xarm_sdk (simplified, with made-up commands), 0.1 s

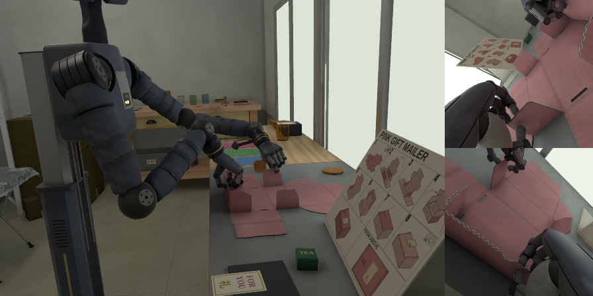R 419 -26 50, -16 0 -99, 98 7 -16, 0, tips 18 37 105, 20 52 102, 6 45 62, -10 43 55, -22 41 51. L 610 122 47, 36 -31 -88, -3 94 -34, 8, tips 17 -30 106, 18 -62 108, 6 -43 74, -10 -40 66, -21 -39 60. Base. Camera 380 -1100 442, 3 97 -22, 100 -4 -6
right.set_servo_cartesian([419.5, -26.0, 50.0, -170.7, -0.6, 93.9])
right.set_gripper_position(0)
right.move_thumb(17.9, 36.7, 104.9)
right.move_index(19.9, 51.5, 102.3)
right.move_middle(6.2, 45.4, 62.0)
right.move_ring(-9.9, 43.0, 55.3)
right.move_little(-21.8, 41.5, 50.5)
left.set_servo_cartesian([609.8, 122.2, 46.8, -159.0, 18.9, -171.0])
left.set_gripper_position(68)
left.move_thumb(17.4, -30.1, 106.1)
left.move_index(17.8, -62.3, 107.7)
left.move_middle(6.2, -43.3, 74.1)
left.move_ring(-9.8, -40.3, 66.0)
left.move_little(-20.9, -38.8, 59.7)
base.move(0.0, 0.0, 0.0)

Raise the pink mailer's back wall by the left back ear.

right.set_servo_cartesian([418.9, -27.3, 39.3, -170.0, -0.3, 93.8])
right.move_thumb(19.7, 53.6, 95.9)
right.move_index(21.6, 42.3, 99.0)
right.move_middle(6.2, 45.6, 61.7)
right.move_ring(-10.4, 42.6, 55.2)
right.move_little(-21.4, 41.5, 50.5)
left.set_servo_cartesian([611.2, 122.5, 43.0, -159.1, 18.8, -171.0])
left.set_gripper_position(42)
left.move_thumb(18.4, -32.1, 105.1)
left.move_index(18.8, -58.3, 106.7)
left.move_middle(6.2, -43.7, 73.9)
left.move_ring(-9.9, -40.2, 65.8)
left.move_little(-20.9, -38.8, 58.7)
